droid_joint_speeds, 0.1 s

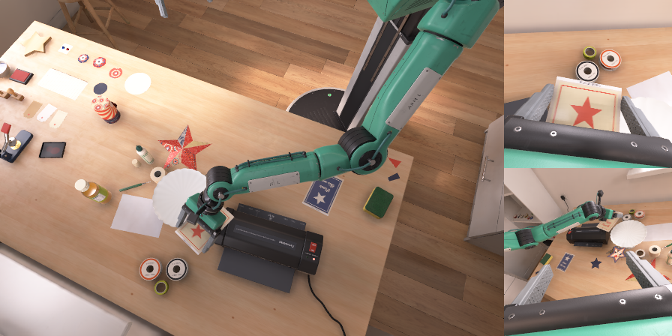R joints 54 30 -37 101 -86 73 -15, 613 -47 498, 9 86 -51, 94 -24 -24, 110. L joints 39 25 -29 61 5 -57 -132, 815 420 158, 62 33 -72, 46 -89 -1, 99. Torso joints 781. Camera 671 601 1010, -10 -34 -93, -93 36 -3

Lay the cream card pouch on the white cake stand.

[0.00, 0.00, 0.00, 0.00, 0.00, 0.00, 0.00, 0.00, 0.19, -0.22, -0.17, -0.19, 0.16, 0.09, -0.26, 0.13, 0.000]
